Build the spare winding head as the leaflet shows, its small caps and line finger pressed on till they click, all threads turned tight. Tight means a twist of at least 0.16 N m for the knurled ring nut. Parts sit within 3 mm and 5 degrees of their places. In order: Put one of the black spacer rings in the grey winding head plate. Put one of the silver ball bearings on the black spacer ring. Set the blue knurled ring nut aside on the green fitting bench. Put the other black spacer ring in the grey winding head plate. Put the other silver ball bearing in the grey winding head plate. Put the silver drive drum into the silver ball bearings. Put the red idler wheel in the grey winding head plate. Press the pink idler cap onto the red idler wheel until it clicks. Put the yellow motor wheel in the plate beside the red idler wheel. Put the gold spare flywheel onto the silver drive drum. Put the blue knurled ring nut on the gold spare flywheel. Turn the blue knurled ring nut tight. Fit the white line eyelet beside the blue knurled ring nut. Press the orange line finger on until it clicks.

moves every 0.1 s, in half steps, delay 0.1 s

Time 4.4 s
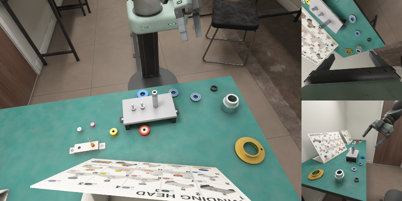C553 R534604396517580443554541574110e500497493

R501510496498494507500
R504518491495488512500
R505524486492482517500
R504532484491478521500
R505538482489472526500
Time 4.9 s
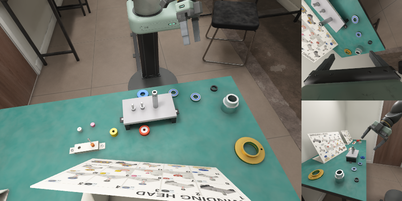C553 R534610393515579441537551577110e508499489

R509542481486466531500e570522476
R511544480485462535500e575528477
R509544481484458540500e581534479
R514546484483452542500
R517544487481448543500
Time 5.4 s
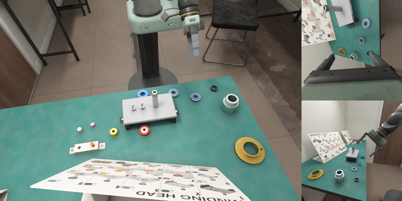C553 R537620388512575435492566575110e529507483

R520542490481444545500
R526540495482442547500
R527538499482440547500e597568513
R528534505484440546500e595574519
R531532508484440546500e586574526
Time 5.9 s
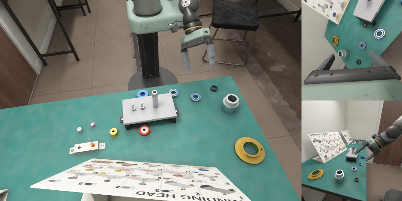C553 R544633387518570431425555536110e555524484

R530528512485440544500e576576529
R530526517486442541500e569576531
R528522519488446539500e559574533
R526520520489450534500e551570536
R524518520490456530500e540564532
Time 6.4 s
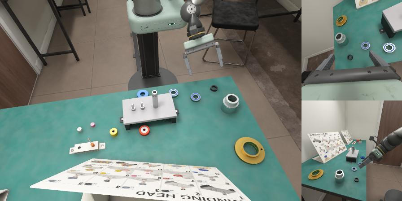C553 R552639391527570434404525487110e573545493

R520514519493462527500e531556529
R517510516494466522500e526548526
R512508513495474518500e518536520
R508508512497482513500e513528515
R506504507498488507500e509518510
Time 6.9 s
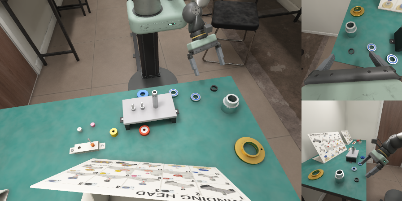C553 R556642396532573439410502456110e579556499

Re503508503
R500500500
hold
hold
R504514491500500500460
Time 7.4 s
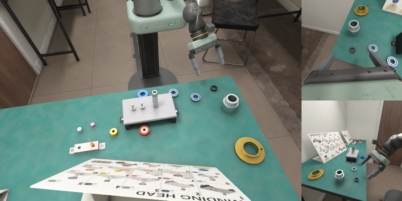C553 R557642396533573440412500452110e580557500

R511530478501500502460
R518548466501500502460
R520558459500500500464
R518556462
R513546473
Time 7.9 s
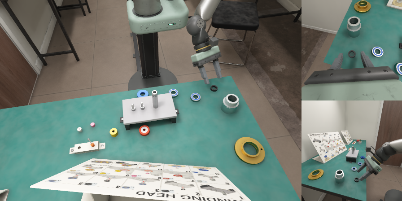C553 R561655387532573440412500452044e582568491

R508532485
R504520493e505524495
R501510498e504514501
hold
hold
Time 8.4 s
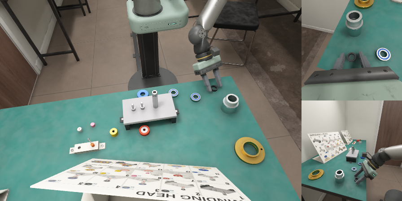C553 R563660385532573440412500452044e583574489

hold
R500498500500500500460
R500500500500500500460
R500500500500500500460
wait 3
R500500500500500500490
R500500500500500500490
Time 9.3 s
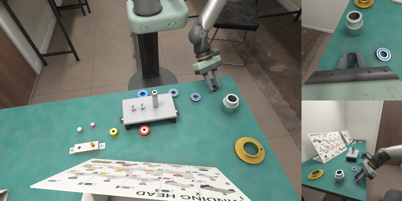C553 R563660385532573440412500452029e583573489

R496490499500500500490
R491474496
R476458488
R452444476
R433440467502504499500
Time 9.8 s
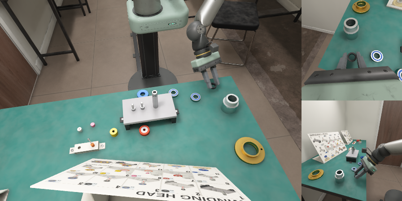C553 R557651382532573440412499452029e581567486

R423442461502510499500e476464453
R420446460500512500500
R418448460500514500500
R418448460500516500500
R418448460498518501500e472474458
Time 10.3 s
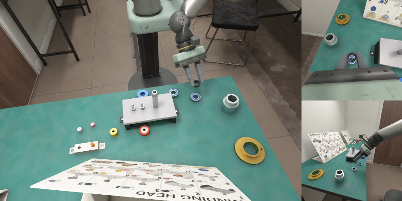C553 R532635370524573436406500465029e573556472

R418448460498518501500e472478460
R418448460500516500500e467474457
R416450459500516500500e463474456
R418452458500516500500e463478456
R418460460500516500500e462486454
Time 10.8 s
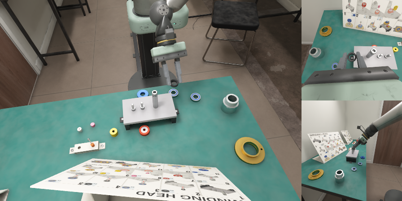C553 R512622360515573434402500478029e563550460

R419474462500514500500e463496450
R438496470498510501500
R469516484498506501500
R491522496
R498512501500502500500
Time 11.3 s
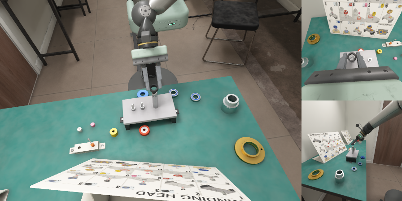C553 R498622354509573432401500486029e558551451

hold
hold
R502506499
R504514499501500502500
R504516499
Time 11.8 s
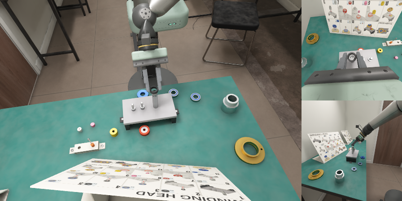C553 R499624354508573432401499487029e558552451

R502516499
R500524500
R500538500
R500554500
R500566500e505548480
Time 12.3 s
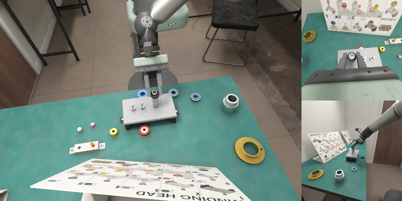C553 R499632354508573432401499487029e559557449

R500566500e505552480
R500556500e504544484
R500538500
R500520500
R500508500
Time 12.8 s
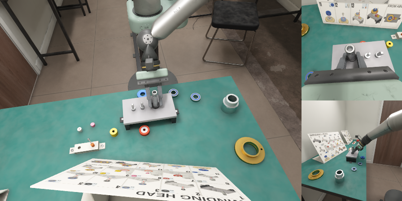C553 R499645354508573432401499487029e560567445

hold
R500502500
hold
R500502500500500500515
hold
R499498502
R497486513
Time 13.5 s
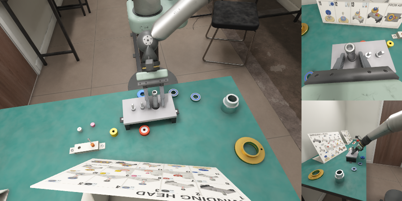C553 R499645354508573432401499487044e560567445

R502478529
R515476556502498499500
R529482575
R545500579e542488567
R556522576e547506572
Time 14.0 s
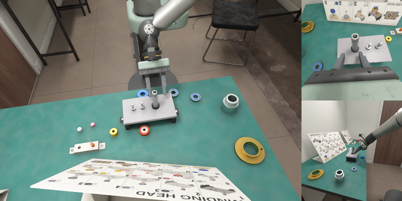C553 R505641370509573433401500486044e567561457

R560534568e542516569
R555538557502498499500e538518562
R539536537
R521528517
R508516506
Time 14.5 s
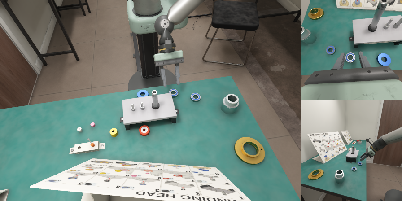C553 R517650383510574433401500485044e575566471

hold
hold
hold
R501512496500500500512
R501526489
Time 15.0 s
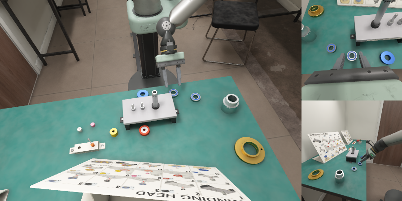C553 R517653382510574434401500485056e576567470

R503534487
R503534489
R502528491
R501518496
R499506498
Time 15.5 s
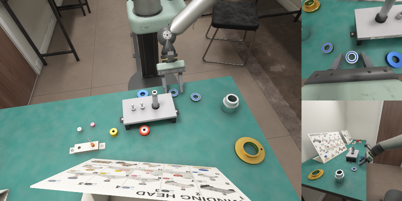C553 R518660380510574433401500485056e576574467

hold
R500500500
hold
R500500500500500500460
R500500500500500500460
R500500500500500500460
R500500500500500500490
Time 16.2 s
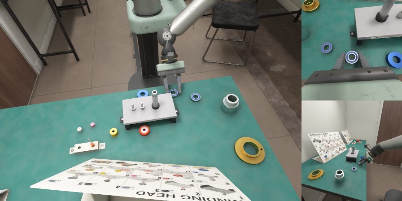C553 R518660380510574433401500485041e576574467

R500496500500500500490
R500480500500500500490
R500460500
R500432500e495442520
R500410500e489422526
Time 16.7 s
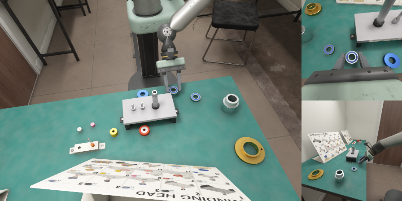C553 R518648380510574433401500485041e575566469

R496400495e477412523
R490400486e472414520
R482406472e466426503
R469418457500502500500e460442482
R454442438e458468454
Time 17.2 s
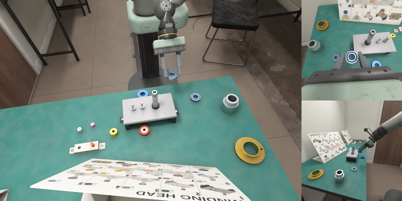C553 R514625374510574434401500486041e567545471

R446464426e458492431
R443482422e458506422
R449494429
R463506450
R480512472
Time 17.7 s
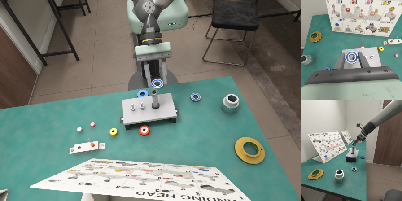C553 R499621355509574434401500486041e556546453

R492510488
hold
hold
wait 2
R500506500
R498514501
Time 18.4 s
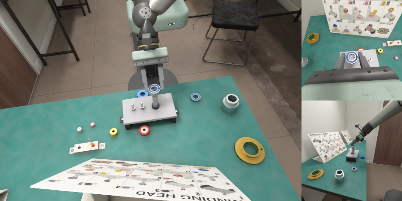C553 R499622354509574433401500486041e555547451

R498518501
R501522502
R500540500
R500556500e510542483
R500562500
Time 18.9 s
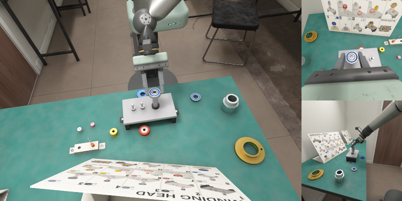C553 R499630354509574434401500486041e556553448

R500564500
R498546501
R500526500
R500510500
hold
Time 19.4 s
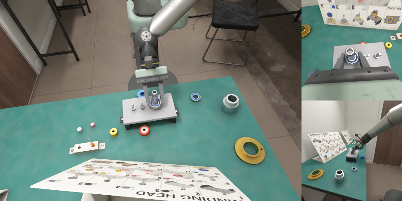C553 R499642354509574433401500486041e557560445

hold
R500500500500500500510
R499498502
R497492513
R493488527500502500500
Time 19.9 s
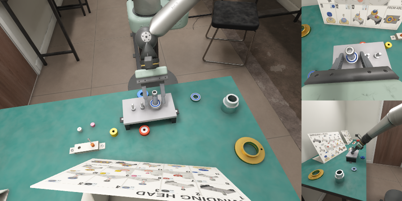C553 R498641356509574433401500486051e557560445

R480494549500506500500e511492518
R467504567500510500500e513498517
R461516577502512499500e511504511
R459524576502514499500
R459532569502514501500
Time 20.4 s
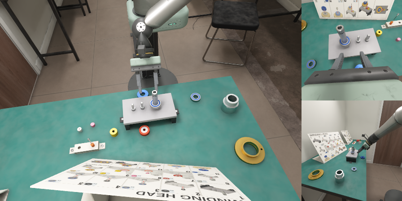C553 R489645375502574433400500497051e560559449

R463534560502514501500
R476528540
R486522518500504500500
R493514506
hold
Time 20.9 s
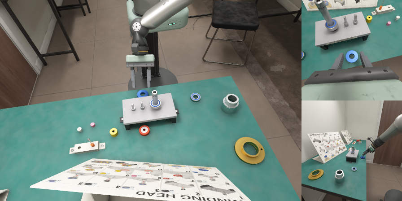C553 R484651382498575434400500503051e561564447

hold
hold
R503514495500500500513
R504528491
R501534489
R500534492
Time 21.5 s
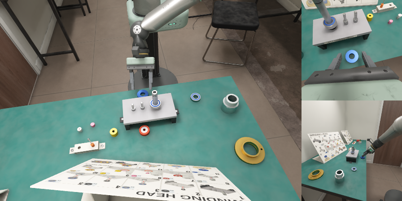C553 R484655381498575434400500503064e561568446

R502526493
R500516494
R499508498
hold
hold
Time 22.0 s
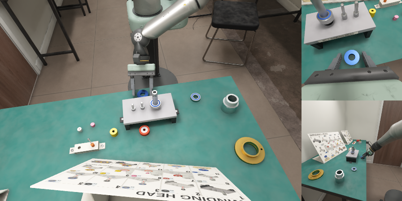C553 R484660380498575434400500503064e560572444

hold
R500500500500500500460
R500500500500500500460
R500500500500500500460
R500500500500500500490
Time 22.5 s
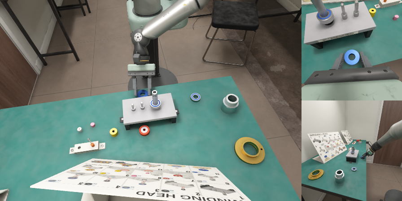C553 R484660380498575434400500503048e560572444

R498492499500500500490
R493478498500500500490e494488500
R473474491500506500500e485486490
R443482481500514500500e471492471
R422496474500520500500e457502456
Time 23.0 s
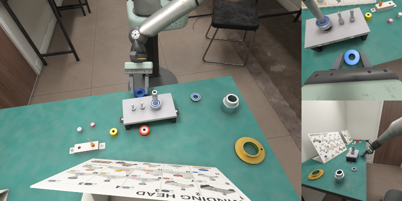C553 R478655377495575434400500508048e557569441

R418508473500522500500e452512453
R431514477500518500500e460518461
R452516484500510500500
R473514491500504500500
R489512497
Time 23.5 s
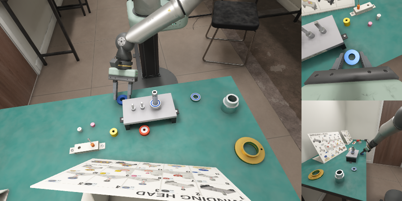C553 R461659372486575435402500521048e547573432

R498508501
hold
hold
R500500500500500500516
R500498500
R506488507
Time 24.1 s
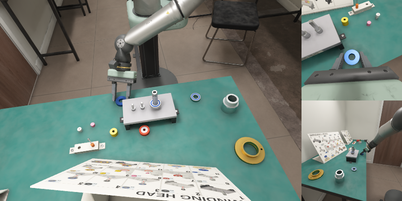C553 R461660372486575435402500521064e547574431

R516478514498498501500
R543478521486490502500
R572482526474480503500
R587490528464472504500e563562547
R590498527457468502500
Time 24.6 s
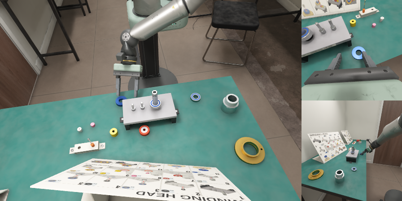C553 R476655378495562422400501507064e558578440

R586506526457470502500
R577510524463474500500
R552514517475482499500
R527516509487490497500
R511512503495494497500
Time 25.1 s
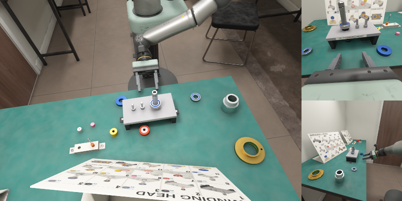C553 R493657383512538408401500487064e566594448

R504504501
hold
hold
R503502481500500500476
R507506459
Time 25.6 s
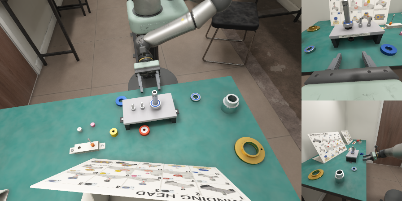C553 R494658380513537408401500486042e565595447

R511508437
R513506420
R511502414
R511500420
R510500437
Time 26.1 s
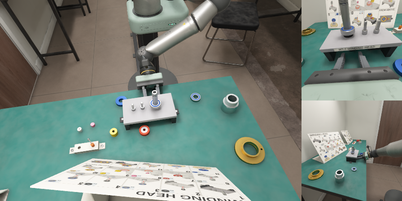C553 R497659361513537408401500486040e562593444

R507500457
R503500474
R502500485
R500500494
hold
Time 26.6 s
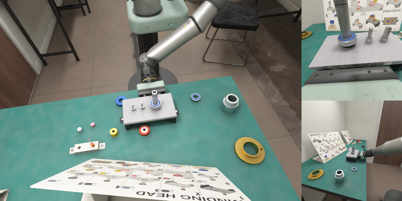C553 R498660354513537408401500486040e561593442

hold
R500500500500500500483
hold
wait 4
R499498504
R498498515
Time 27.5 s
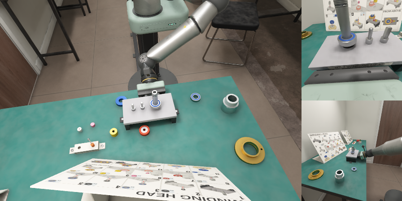C553 R498659354513537408401500486029e561593442

R496500537
R492500560
R490492575e515496517
R488480578
R491456565
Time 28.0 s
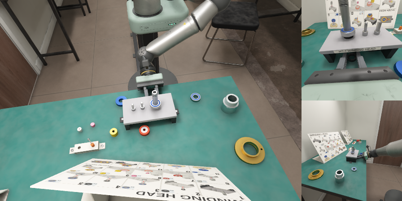C553 R495657370513537408401500486029e564592446

R495428543
R498410521500500500500
R500404508
R502406491
R505412467
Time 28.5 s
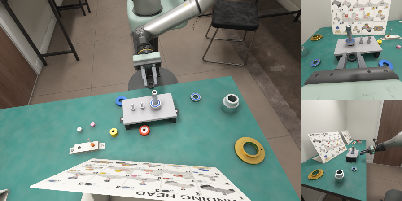C553 R495634376513537408401500486029e567575452

R510424445
R512434432
R515450425
R512474424
R511498443
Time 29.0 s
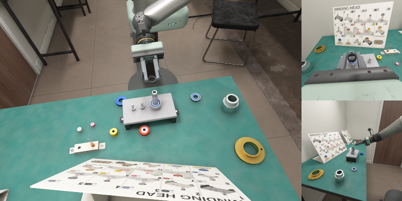C553 R498619360513537408401500486029e564564452

R505516472
R500520494
R500512500
hold
hold
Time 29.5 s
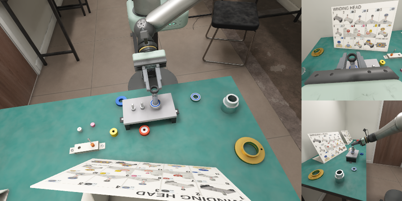C553 R499621354513537408401500486029e564566450

R501508502
R501516502502500499500
R500516500
R500518500
R500532500
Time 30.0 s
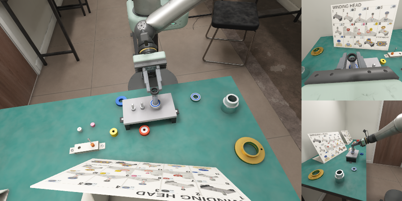C553 R499625354513538408401501486029e564568450

R500546500
R500554500
R500556500
R500542500
R500524500
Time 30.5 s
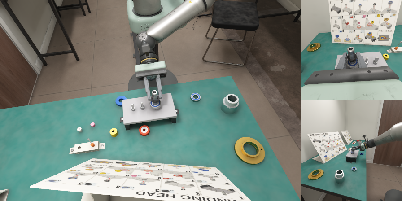C553 R499638354513538408401500486029e564578447

R501510502
R500502500
hold
hold
R500500500500500500527
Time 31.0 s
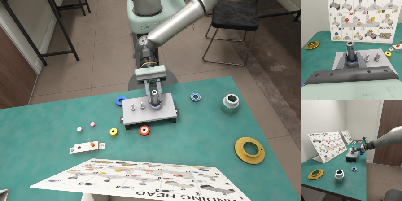C553 R499639354513538408401500486029e564579447

R501496502
R500486515
R507478531
R532480549502500501500
R562490558505500503500
